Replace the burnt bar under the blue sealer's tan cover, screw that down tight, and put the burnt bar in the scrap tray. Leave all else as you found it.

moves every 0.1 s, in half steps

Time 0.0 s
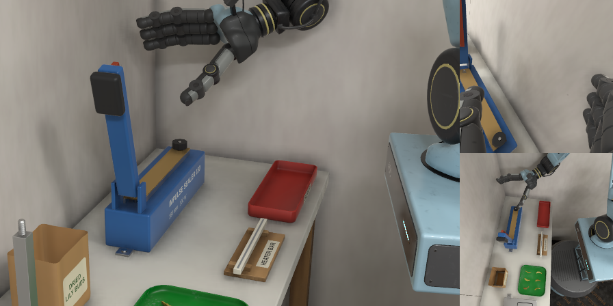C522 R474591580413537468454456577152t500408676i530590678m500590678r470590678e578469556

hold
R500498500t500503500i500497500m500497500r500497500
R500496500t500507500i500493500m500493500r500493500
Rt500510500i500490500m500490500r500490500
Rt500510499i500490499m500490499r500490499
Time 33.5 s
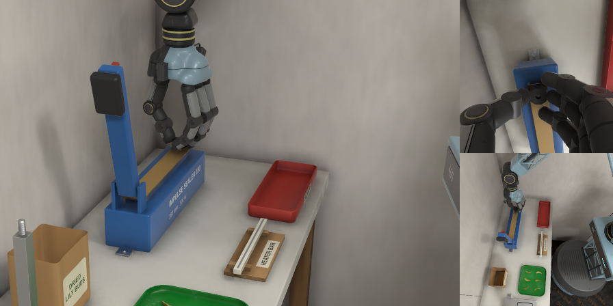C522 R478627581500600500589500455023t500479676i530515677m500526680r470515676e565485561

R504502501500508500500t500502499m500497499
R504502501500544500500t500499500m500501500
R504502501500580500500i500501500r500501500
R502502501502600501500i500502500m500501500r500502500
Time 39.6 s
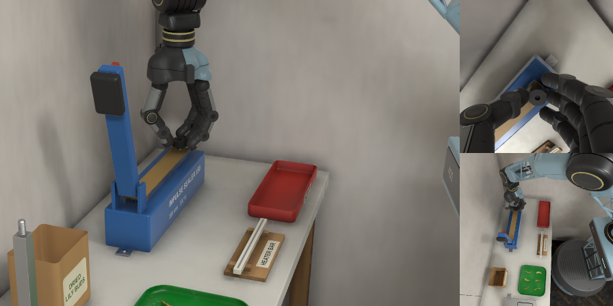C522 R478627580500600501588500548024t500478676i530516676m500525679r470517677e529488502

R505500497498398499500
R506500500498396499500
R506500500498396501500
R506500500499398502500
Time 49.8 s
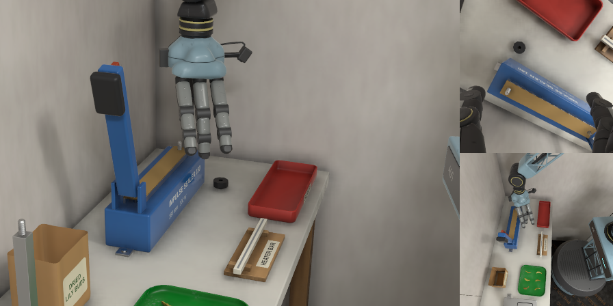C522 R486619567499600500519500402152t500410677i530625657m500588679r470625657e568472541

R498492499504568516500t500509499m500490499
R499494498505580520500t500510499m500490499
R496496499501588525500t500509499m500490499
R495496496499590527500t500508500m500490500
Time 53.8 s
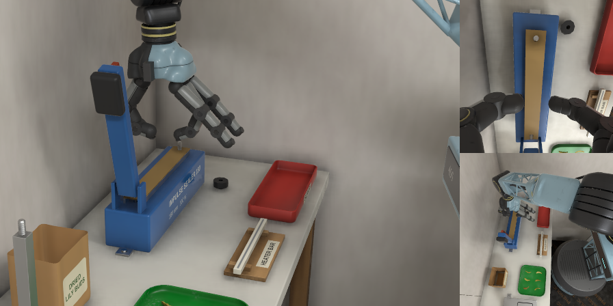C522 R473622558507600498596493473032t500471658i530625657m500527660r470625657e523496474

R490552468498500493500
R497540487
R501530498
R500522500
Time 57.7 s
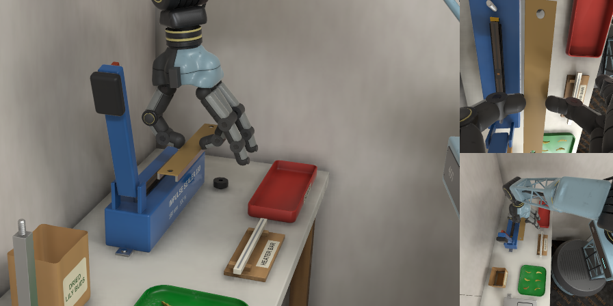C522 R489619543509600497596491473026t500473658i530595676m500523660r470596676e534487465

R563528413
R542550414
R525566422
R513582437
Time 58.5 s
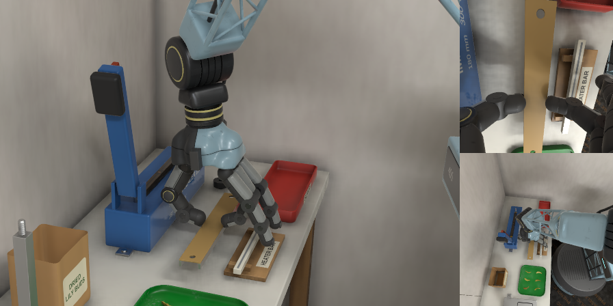C522 R497644521510599497596489473026t500473658i530595676m500522660r470596676e533493453

R502532501
R500530500
R502526501
R499516502
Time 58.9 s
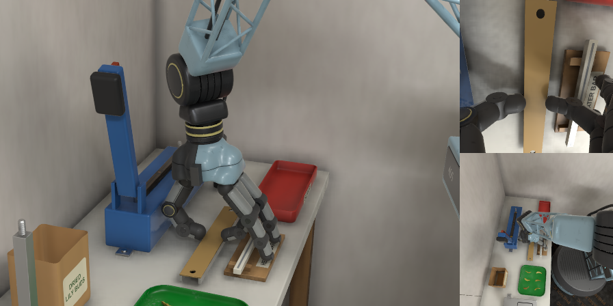C522 R497651521510599497596489473026t500473658i530595676m500522660r470596676e529496454

R500506500
hold
hold
R500500500500498500500t500504498m500494497
Rt500501500m500499500
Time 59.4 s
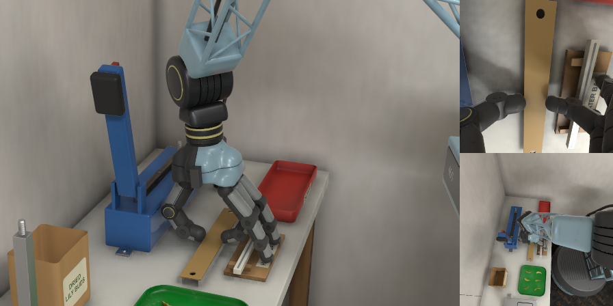C522 R497651521510599497596489473026t500473658i530595676m500523661r470596676e528497455

Rt500499500m500501500
hold
Rt500498500m500502500
Rt500498500m500502500
Rt500497500m500504500
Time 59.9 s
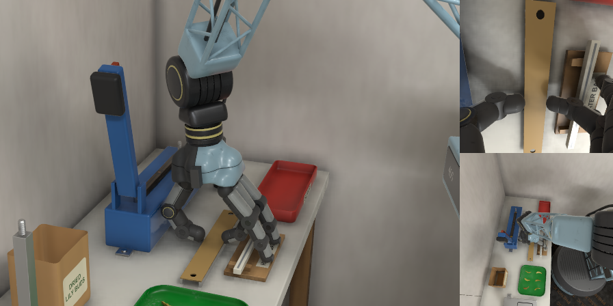C522 R497651521510599497596489474029t500472658i530595676m500524661r470596676e528497455

Rm500503500
hold
R500496500
R500482500
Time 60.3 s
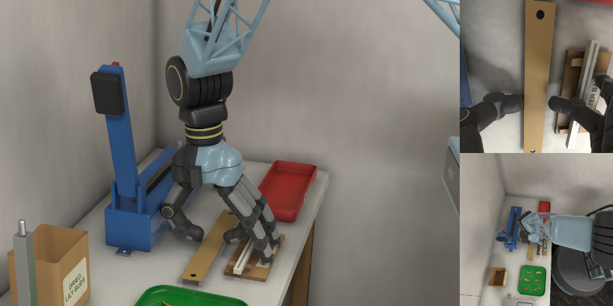C522 R497651521510599497596489474033t500470658i530595676m500527661r470596676e528497455

R500466500i500507497r500507497
R499450502i500518490r500517490
R499440504499502502500t500501500i500520488r500517490
R493428517503502511500t500501500i500518488r500515490
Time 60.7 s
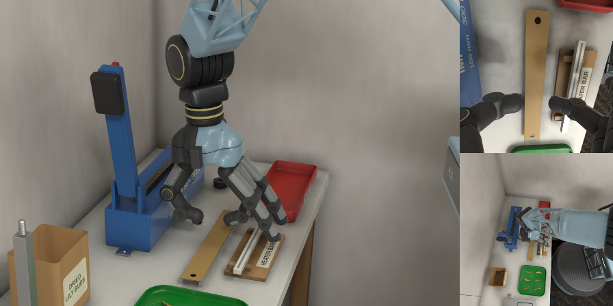C522 R496641521510599497596490473034t500470658i530609668m500527661r470609669e535491454

R488422530506500522500i500513491r500514489
R483430541509498536500i500509493m500500499r500511491
R479444548511500542500i500505495e579426553
R477458556514500541500i500503497r500504497e570436564
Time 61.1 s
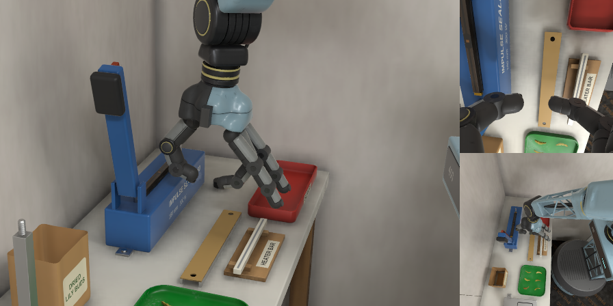C522 R492627529487599503595513473033t500471658i530622659m500527660r470623658e550476461

R473464561516500540500e559444580
R467468574515502529500e532464573
R462470587510502515500e497492549
R455478583504500499500e456522517
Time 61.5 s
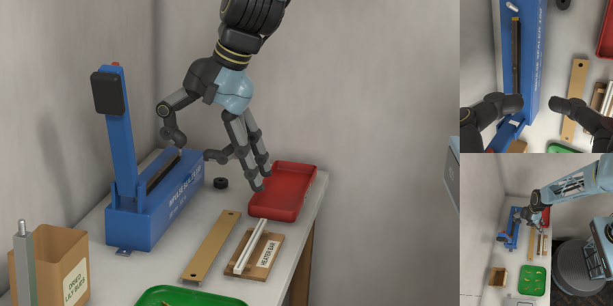C522 R486620544467594512590535475033t500471658i530625657m500527660r470625657e556469475

R455484575498500485500e432538504
R459488568492500475500e424544514
R466492563488502468500e417554525
R473496555485502463500e411564523
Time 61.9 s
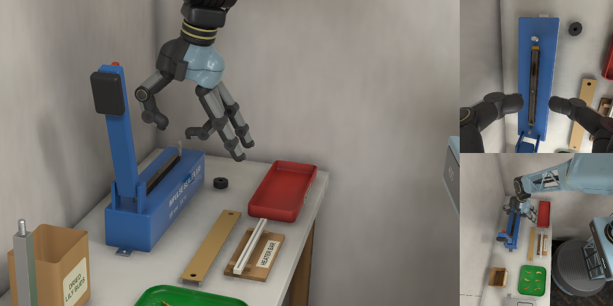C522 R478617559483598507595519474033t500471658i530625657m500527660r470625657e541478478

R480498536488500468500e424562519
R485500523489500478500e446546516
R495500511494500490500e472524511
hold
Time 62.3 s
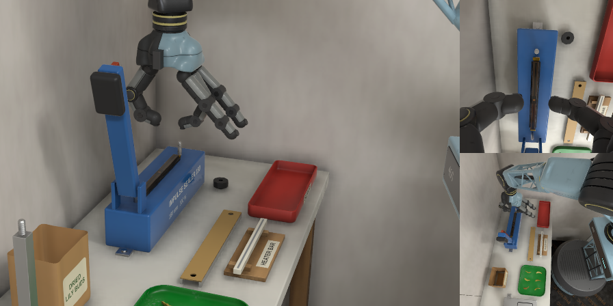C522 R475617565500600500596500473033t500471658i530625657m500527660r470625657e529488481

hold
hold
hold
R499500498
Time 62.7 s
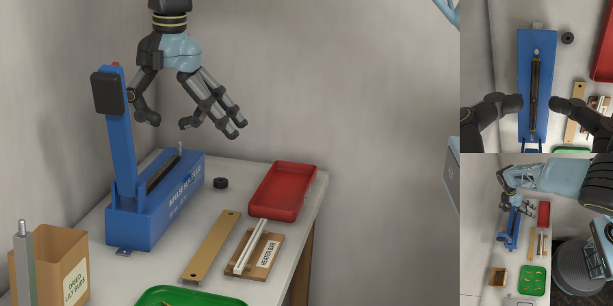C522 R475617564500600500596500473033t500471658i530625657m500527660r470625657e529488481

R495508482t500504500m500496500
R489520466t500503499i500499501m500496499
R486538453t500510496i500495505m500485494r500497503
R486552451t500502500i500500501m500499500r500500499
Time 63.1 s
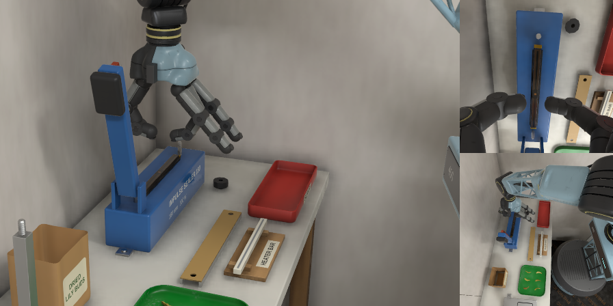C522 R473622557500600500596500473019t500476656i530623658m500518657r470623658e528489478

R492554462t500503499i500499501m500494499r500499500
R497546481t500498502i500502498m500505504r500502498
R499534496t500499501m500503502
R500526500i500504497
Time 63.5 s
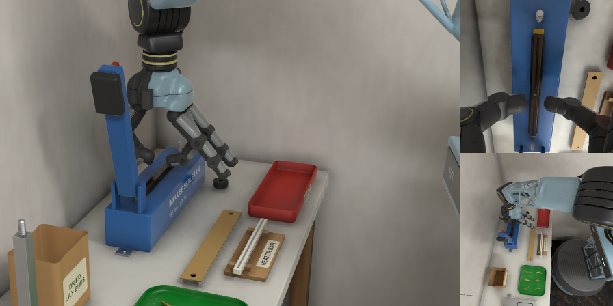C522 R472631553500600500596500473022t500476658i530622659m500521660r470625657e525493476

R500522500
R500518500i500502498m500501500
R502510501
R502504501
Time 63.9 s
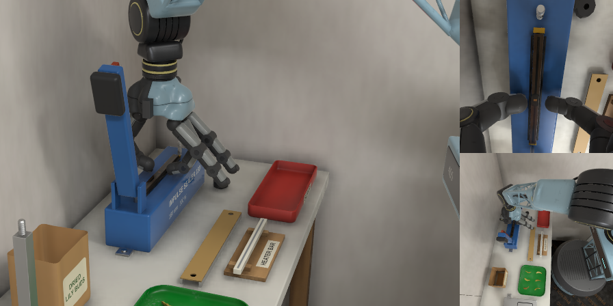C522 R472635553500600500596500473023t500476658i530625657m500522660r470625657e523495477

hold
hold
Rt500504500m500497500
Rt500505500m500495500
Rt500505500
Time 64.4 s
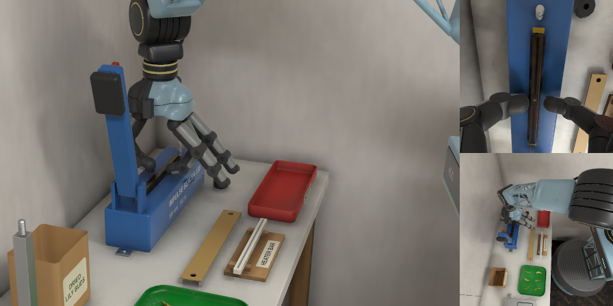C522 R472635553500600500596500473017t500479658i530625657m500519660r470625657e523495477

Rt500504500m500495500
Rt500503500m500495500
Rt500503500m500495500
Rt500503500m500495500
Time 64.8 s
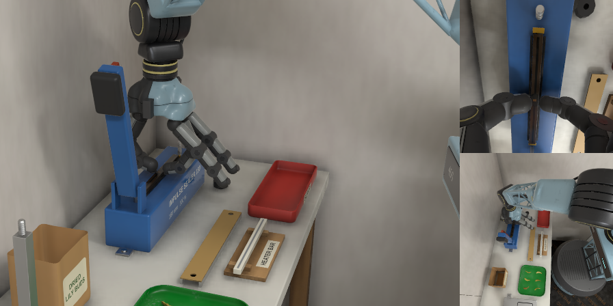C522 R472635553500600500596500473008t500482658i530625657m500514660r470625657e523495477

Rt500504500m500495500
Rt500504500m500495500
Rt500501500m500498500
Rt500501499i500499501m500497498r500499501
Rt500503497i500494505m500494496r500494505
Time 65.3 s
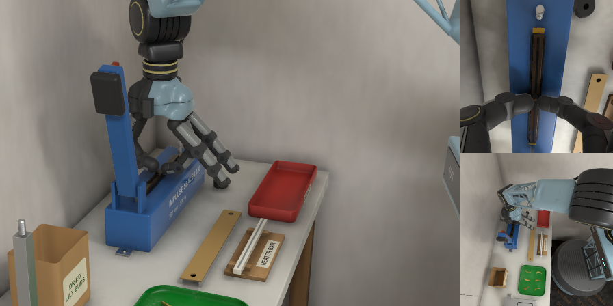C522 R472634553500600500596500473004t500484659i530625657m500511661r470625657e523495477

Rt500504497i500493506m500492495r500493506
Ri500493506r500492506
Rt500506497i500492506m500491495r500492506
Ri500492506r500492506
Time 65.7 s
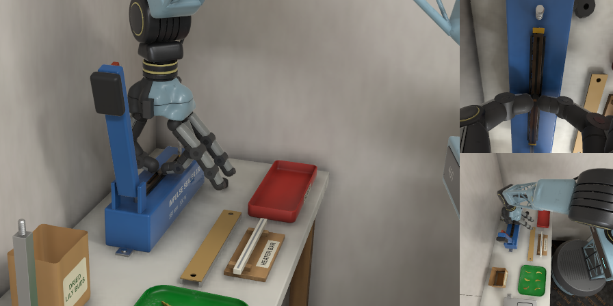C522 R472635553500600500596500473004t500483658i530617664m500511661r470616664e523495477

Ri500492506r500492505
Ri500492505r500492505
Ri500492505r500492505
R500492500r500492505
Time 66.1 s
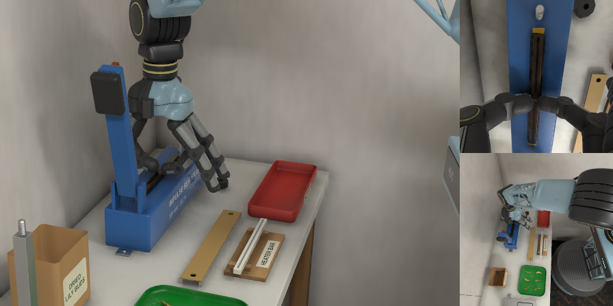C522 R472634553500600500596500473004t500484658i530606671m500511661r470606670e523495477

R500478500i500493504r500492505
R509470498r500492504
R528472497502500499500
R554480498503500497500
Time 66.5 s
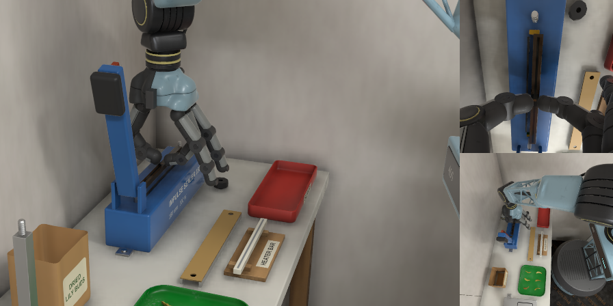C522 R474630553500600501596500473004t500484659i530600674m500511661r470597675e527491476

R582486502505500495500i500498501r500497501
R604492507507500496500
R610494515510500494500
R610498524510500494500
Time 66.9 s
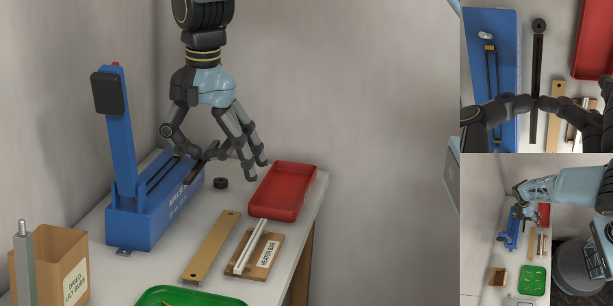C522 R494628554503600505596499473004t500484659i530599675m500511661r470594676e535484474

R607502533508500492500
R602506542508500492500
R600510552510502492500
R592516558510502494500
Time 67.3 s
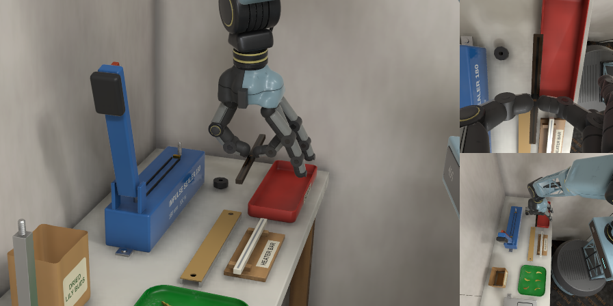C522 R516629563507599512596497472004t500484659i530599675m500511661r470594676e540480477

R581522561510500494500
R562528554508500494500
R538534537
R516530519
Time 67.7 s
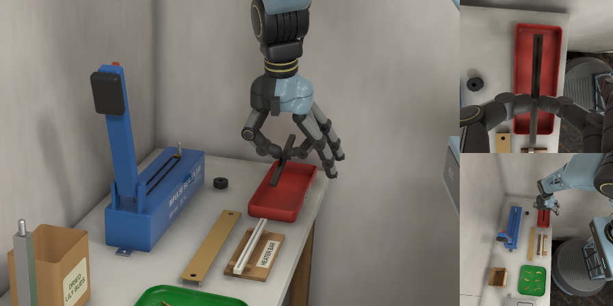C522 R529635573510598516596495472004t500484659i530599675m500511661r470594676e537481486

hold
hold
hold
hold
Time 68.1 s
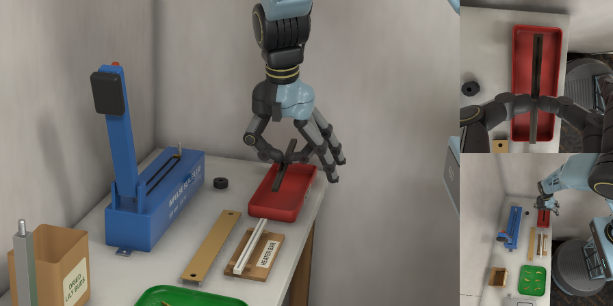C522 R529637574510598516596495472004t500484659i530599675m500511661r470594676e535482487

R501514502501502498500
R504528501
R504532501
R502526501
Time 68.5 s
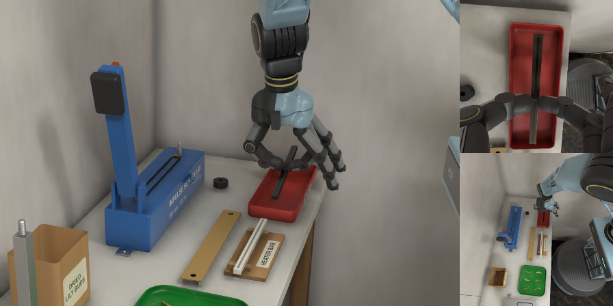C522 R530641574511598517596494471004t500484659i530599675m500511661r470594676e532484489

R502522501
R500522500
R500520500
R500518500
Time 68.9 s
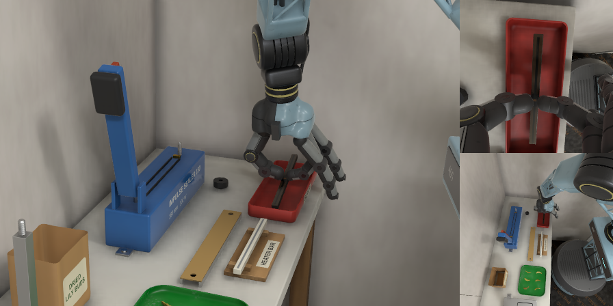C522 R530646574511598517596494471004t500484659i530599675m500511661r470594676e530487492

R500512500
hold
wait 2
Rt500503499m500495498
Rt500499500m500499500
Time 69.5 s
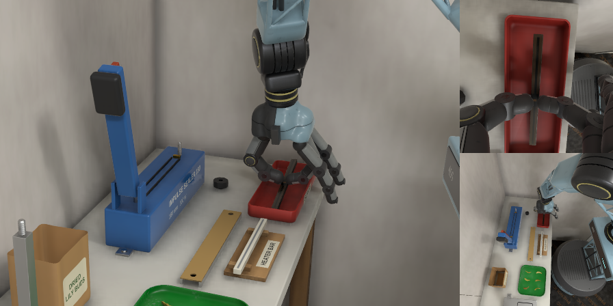C522 R530647574511598517596494471004t500484659i530599675m500511661r470594676e529487494

Rm500501500
hold
Rt500498500i500503498m500503500r500504498
Rt500495500i500514491m500506500r500515492
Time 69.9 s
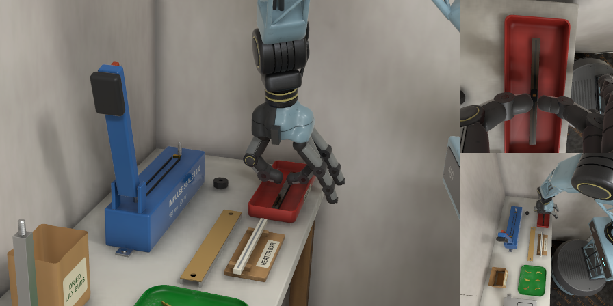C522 R530647574511598517596494471006t500483659i530599675m500512661r470595676e529487494

Rt500493499i500520487m500509499r500520489
Rt500495499r500520488
Rt500498500i500513490m500504500r500516489
R500498500i500508493r500511492
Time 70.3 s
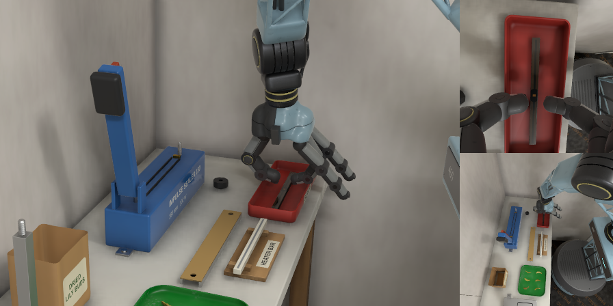C522 R530647574511598517596494471020t500477658i530618662m500520660r470618663e529487494

R500484500i500506495r500506494
R500470500r500503497
R501460498r500504497
R498460493501500502500r500503497
